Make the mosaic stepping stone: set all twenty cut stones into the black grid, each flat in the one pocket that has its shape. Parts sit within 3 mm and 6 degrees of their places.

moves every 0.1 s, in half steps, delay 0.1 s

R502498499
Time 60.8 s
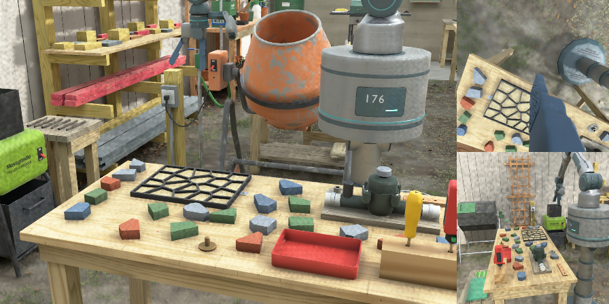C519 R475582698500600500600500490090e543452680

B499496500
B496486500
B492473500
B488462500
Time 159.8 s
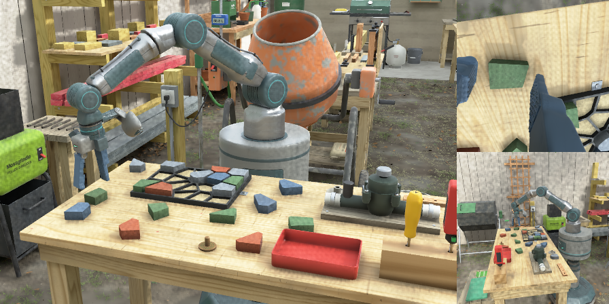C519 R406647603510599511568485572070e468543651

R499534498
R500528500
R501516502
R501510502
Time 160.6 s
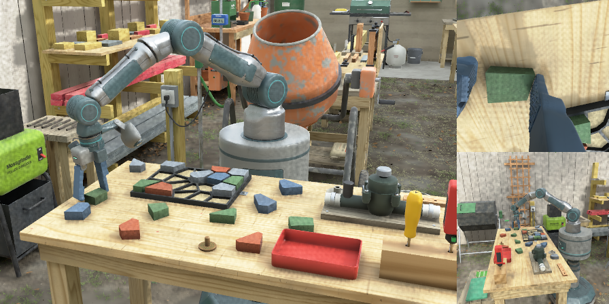C519 R405655602510599511568485572070e465547649

hold
hold
hold
hold
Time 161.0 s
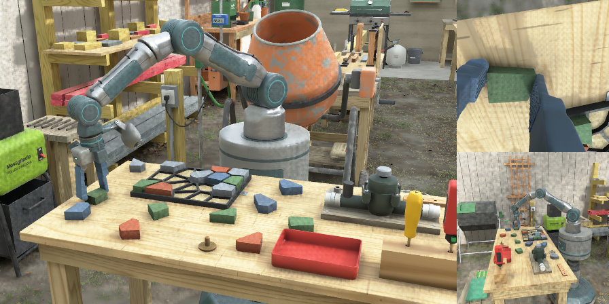C519 R405656602509599510568486572059e465547649

hold
R501478502
R505458503500498500500
R518444500498490500500
R537444499500476500500
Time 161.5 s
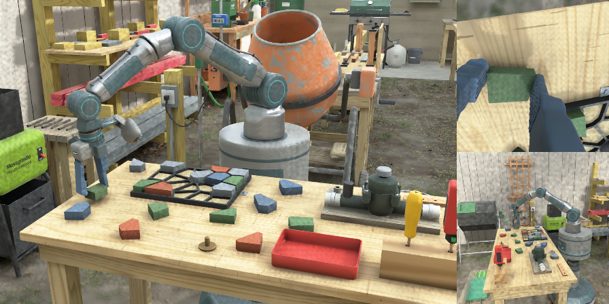C519 R406651603509599510567486573059e466545649

R568452498500454500500
R596462495500436500500
R609476492500428500500
R612490488502426500500
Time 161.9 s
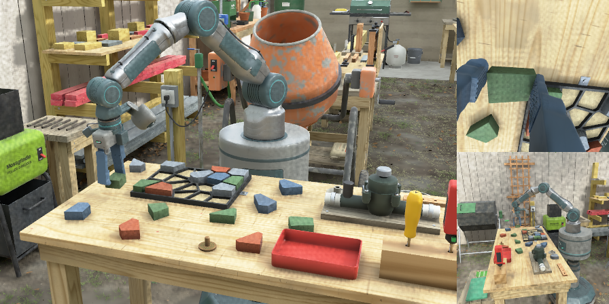C519 R422642601505599513536487592059e477533651

R612498486502424500500
R613496482500424500500
R614494481500424498500
R614496479500424498500
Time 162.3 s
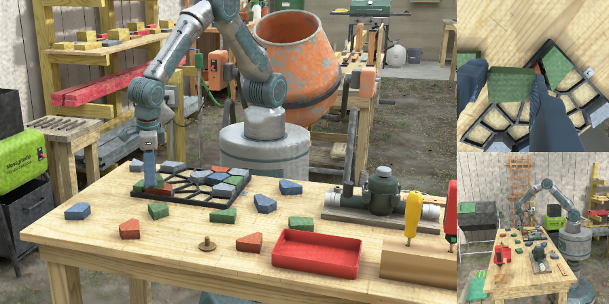C519 R445642598496599514481486597059e492523651

R617498475500426500500
R620498474498426500500
R615500475499428498500
R605506476500436498500
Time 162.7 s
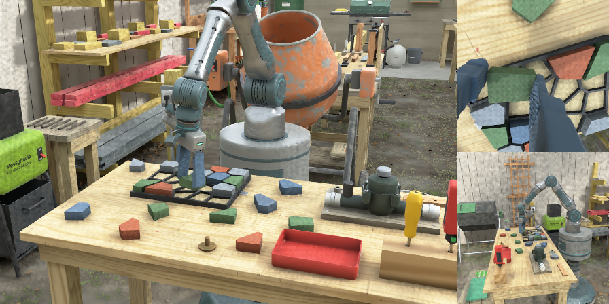C519 R470642592489599510432485572059e507517651

R577510482500454500500
R548510489498474500500
R519516497499488498500
R506522499
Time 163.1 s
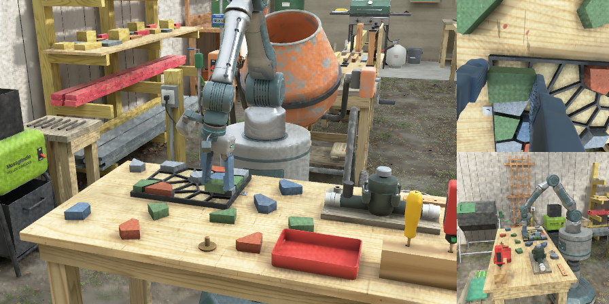C519 R484645588486599506414485548059e515515650

R500522500
R500514502
R501506502
R501500502
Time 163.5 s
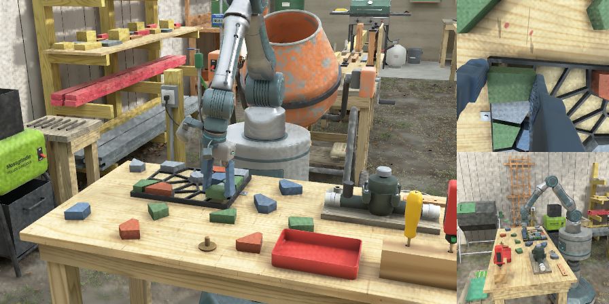C519 R484649588487599506413485548059e514517648

hold
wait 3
R502498500
R502500499
R502502499499500498500
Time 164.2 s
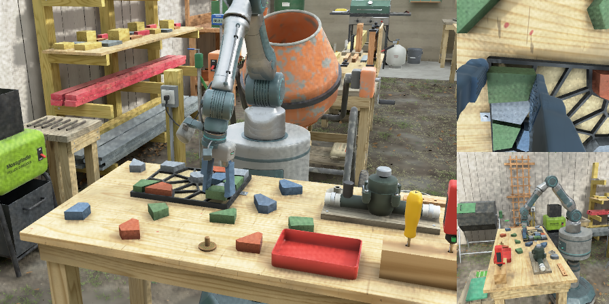C519 R484649588487599506413485548059e514517647

R502504500
R501504502
R501506502
R501508502
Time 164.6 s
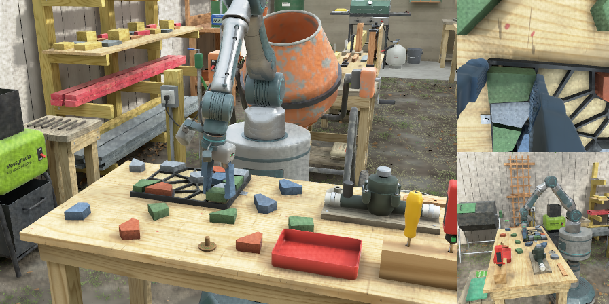C519 R484651588488599506413487548059e514518647

R501508502
R501504502
R501500502
hold
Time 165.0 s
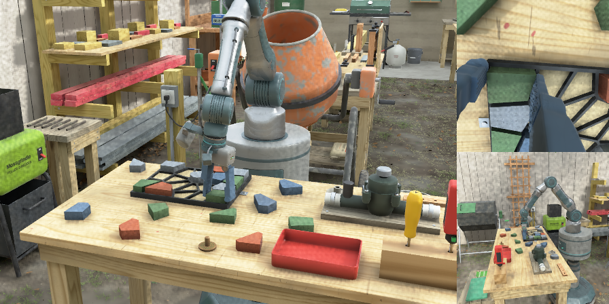C519 R484653588488599506413487548059e513519645

hold
R502498500500500500510
R502498500500500500504
hold
hold
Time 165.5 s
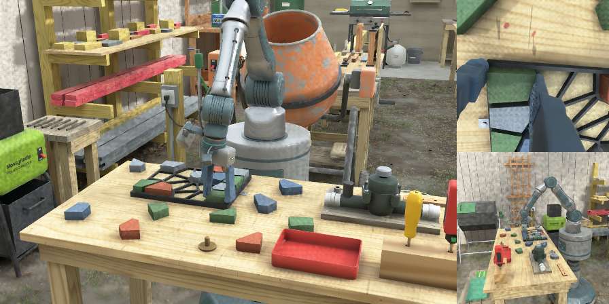C519 R484653588488599506413486548059e513519645

hold
hold
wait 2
R501480502
R503464503
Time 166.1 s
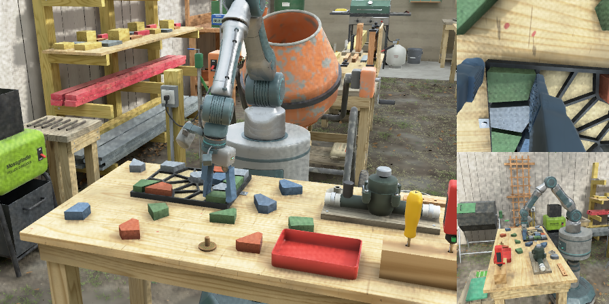C519 R484653588488599506413487548063e513519645

R519452505
R541454508501496502495
R577464513501492502500
R607478516501490502500
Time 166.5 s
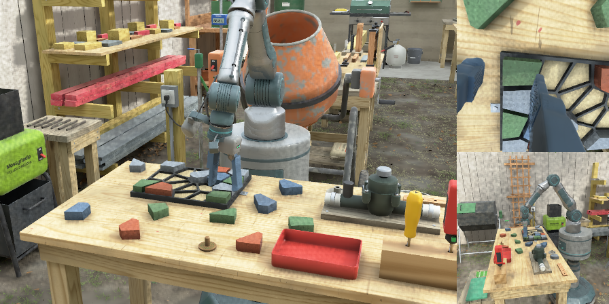C519 R490644589487599506412486546063e517515650

R624484516501490502500
R627486519502488500500
R627486519502488500500
R627484519502488500500
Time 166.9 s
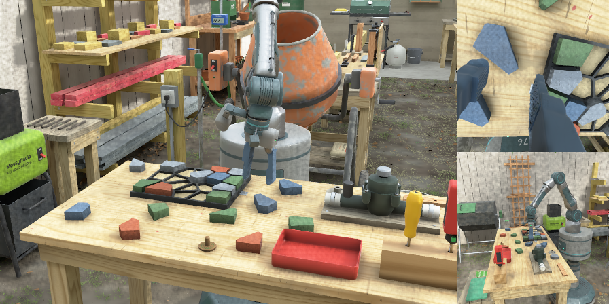C519 R516641592484599506409483539058e529510655

R627484519500488500500
R627486519500488500500
R627492519502488500500
R627498519502488499500
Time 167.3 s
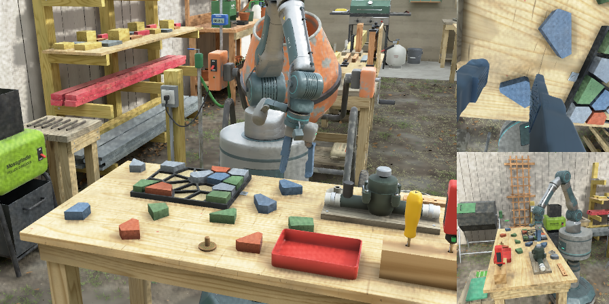C519 R543638596482598504407481531058e540508660

R625508518502488499500
R625516518502488500500
R628520517500488500500
R628520517500488500500
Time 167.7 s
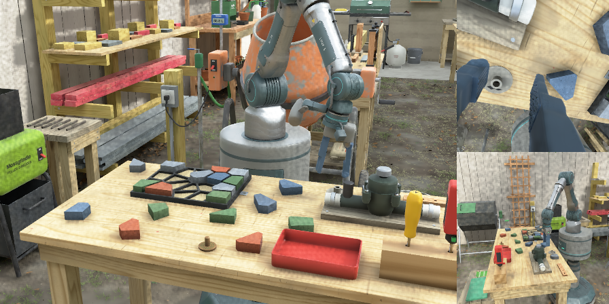C519 R570640599480598504405479522058e552511659

R619518517502488500500
R607518516502490499500
R577514513500494498500
R545508509500496498500
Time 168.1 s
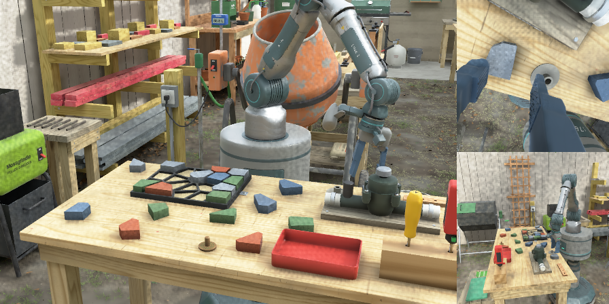C519 R594645602478598503404478514058e566516657

R520502503
hold
hold
R498498501
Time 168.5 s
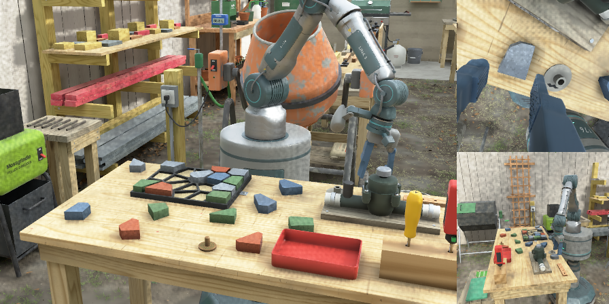C519 R598645603478598503403478513058e570518657

hold
hold
R496498501
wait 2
R497496503
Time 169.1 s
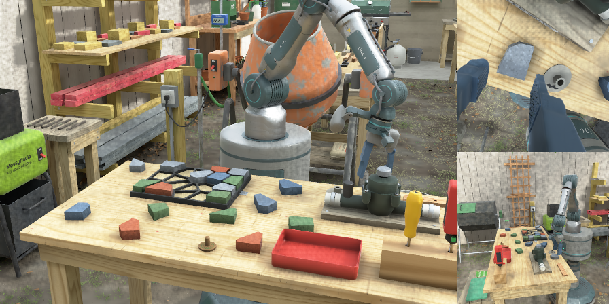C519 R598646602479598503403479513058e570518657

hold
hold
R500514500
R500530498
R500534500
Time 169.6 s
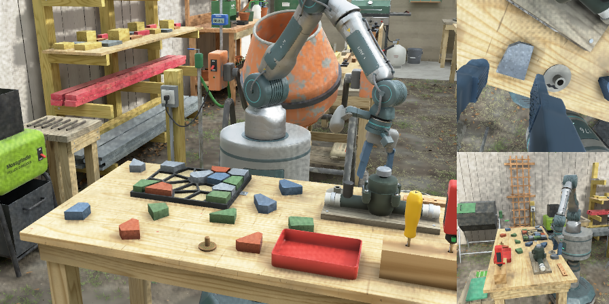C519 R598647603479598503403479513058e570518656

R500528502
R499518504
R500512502
hold
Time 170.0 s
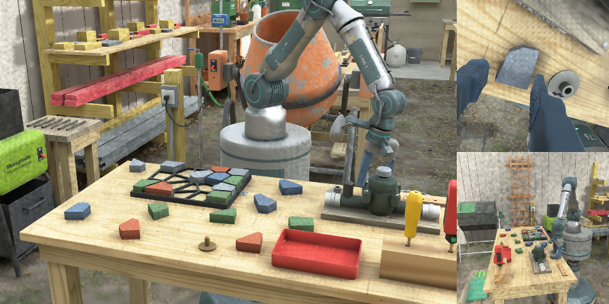C519 R598653602479598503403478513058e572521653

R502500500
R501498502498498500479
hold
R498498501500500500500
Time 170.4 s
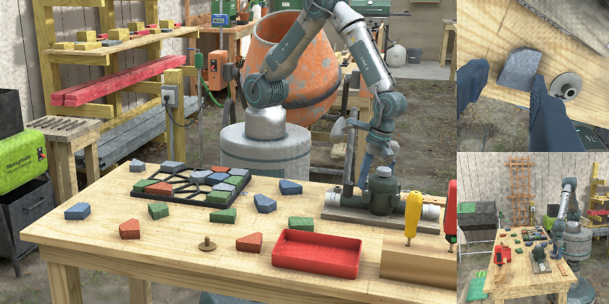C519 R598654602479598503403479513058e573522653

hold
hold
hold
R497478503
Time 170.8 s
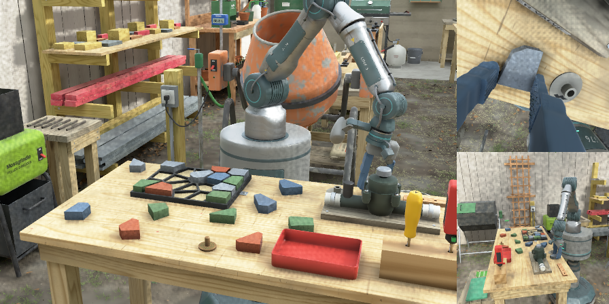C519 R598654602479598502403478513046e573522653

R495460503500502500500
R486446507498512500500
R470444511500528500500
R446452518500554500500
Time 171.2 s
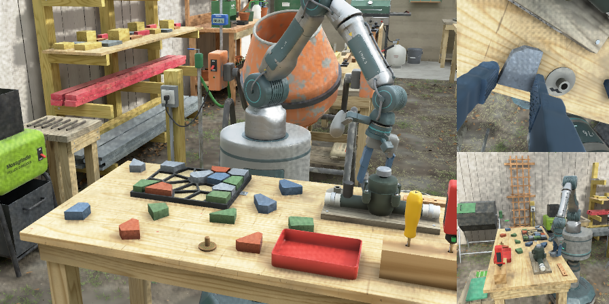C519 R598649602479598503403478514046e570518656

R424464523500576500500
R412480524500586500500
R412490522500588500500
R413498518502588500500
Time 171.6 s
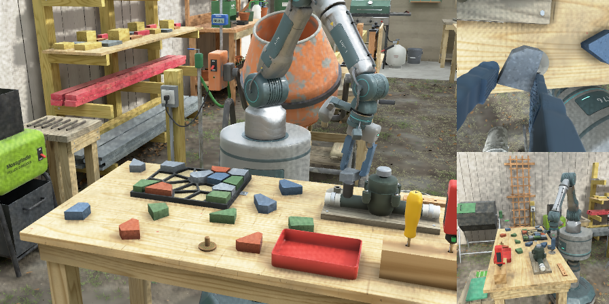C519 R583641607483598512423479561046e559512659

R414498514502588500500
R413496512500588500500
R411496509500588500500
R410498507500588500500
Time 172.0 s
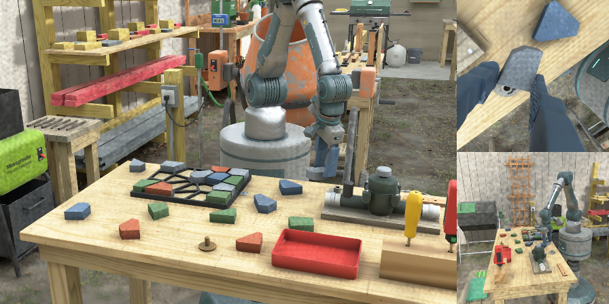C519 R565641609495598521477478595046e548509660

R406498504500588502500
R405496501500588502500
R403496499500588502500
R400496496500588502500
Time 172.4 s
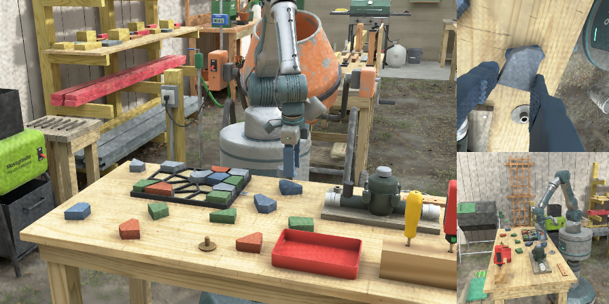C519 R545641610509598520540478589046e536507662

R398498498500588502500
R394498497500588502500
R392496496500588502500
R387496497500588502500
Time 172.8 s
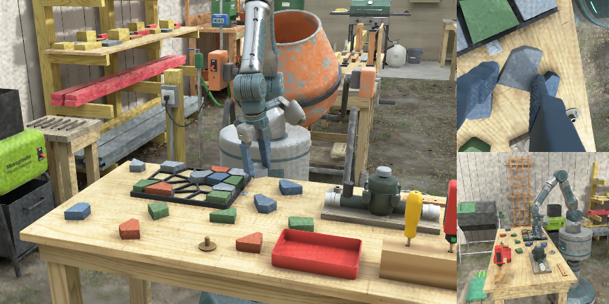C519 R527641609519597512582478552046e524506664

R385498499500588502500
R383498500500588502500
R380498502500588502500
R378498503499588504500
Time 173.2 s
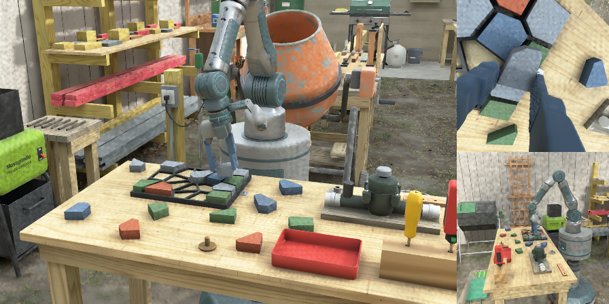C519 R499641609523597496596477482046e514507667

R377498507501588504500
R378496511501588502500
R377496513501588502500
R375496515501588504500
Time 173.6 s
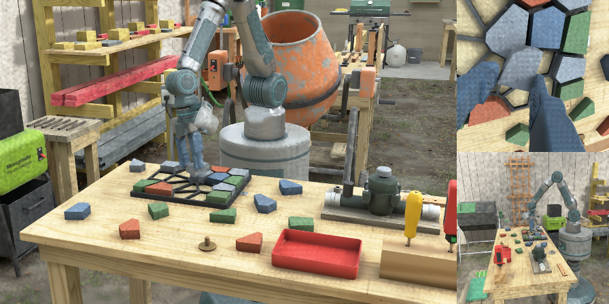C519 R473641610516597484565477427046e505508670

R376498517501588504500
R384502521500584502500
R396506522500576502500
R426510517501554504500
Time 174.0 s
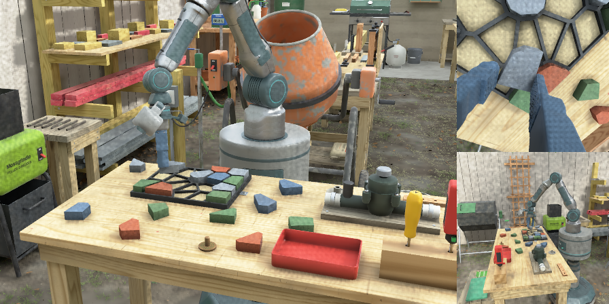C519 R447641614503597478507478403046e496510672

R457512508501532504500
R483516502501514502500
R498522501
R502522500
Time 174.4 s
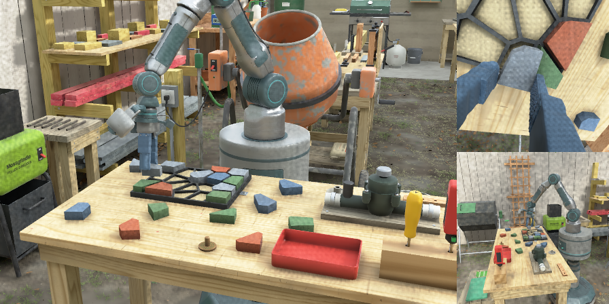C519 R436644617496597478480478405046e491513671

R502516500
hold
hold
hold
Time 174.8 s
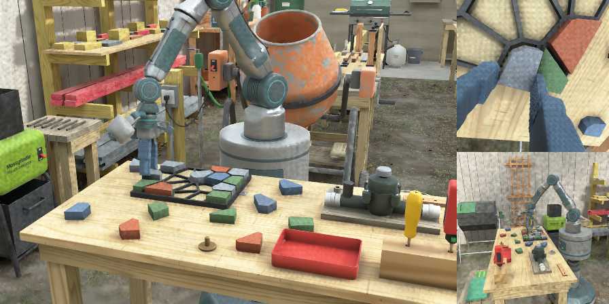C519 R435648617496598479480478405046e489515670

hold
R504498501
R506498501
R506496501
hold
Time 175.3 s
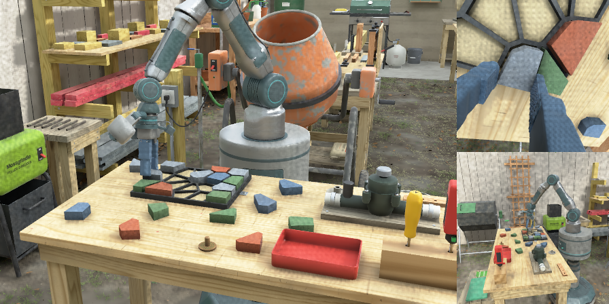C519 R436648616496598479480478405046e489515670

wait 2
R501498502
R503500505
R503502505500500502500
R501504502
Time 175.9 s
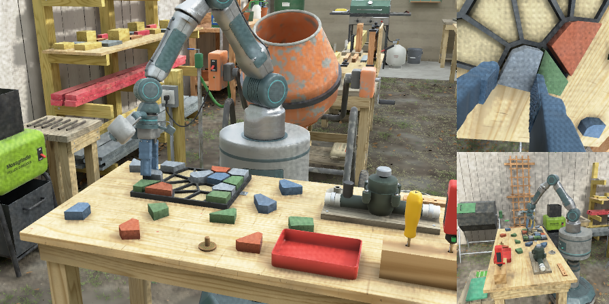C519 R436649617496598478480478405046e489515670

R501504502
R501506502
R503508503
R504508501
